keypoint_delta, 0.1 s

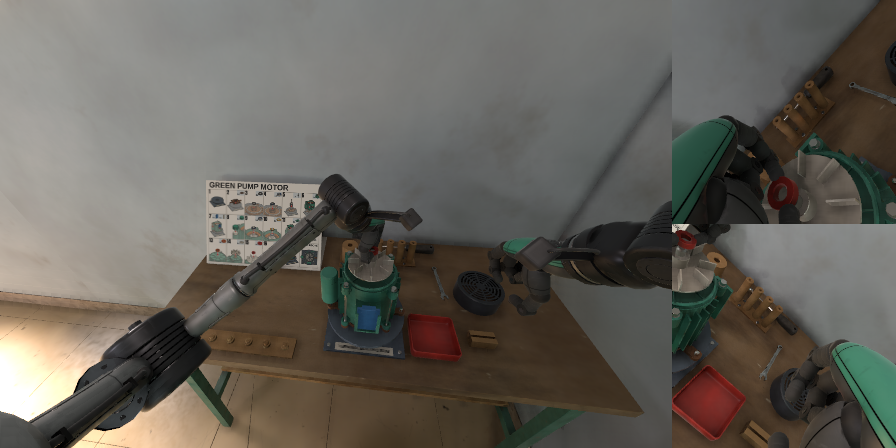R 276 331 263, 1 100 0, -3 0 100, 16, tips 17 25 107, 17 69 108, 6 44 74, -10 40 66, -21 39 59. L 79 381 414, 6 100 -1, -43 2 -90, 11, tips 18 -28 107, 18 -64 108, 7 -45 63, -10 -43 56, -22 -42 51. Base. Camera 649, 0 59 81, 100 0 0

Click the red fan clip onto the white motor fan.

R500500500500500495500500504t500499500m500500500r500500500l500500500 L498504499507501512498501493t500496497i501507497m500500500r500500500l500500500 B500500500
